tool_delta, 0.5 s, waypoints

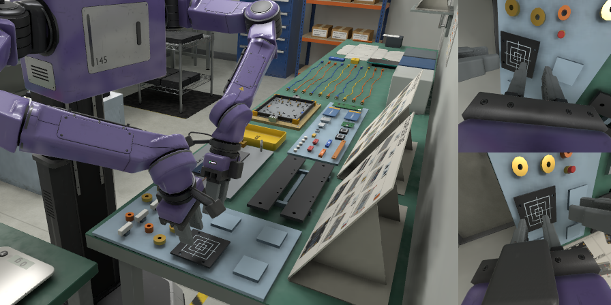R -56 516 691, 15 94 31, 41 -35 84, 30. L -14 516 780, -15 94 -30, 41 34 85, 30. Base. Camera 597, 2 44 90, 100 -4 0

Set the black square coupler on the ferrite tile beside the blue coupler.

R493482527500500500500 L491487538501499500500 B500500500
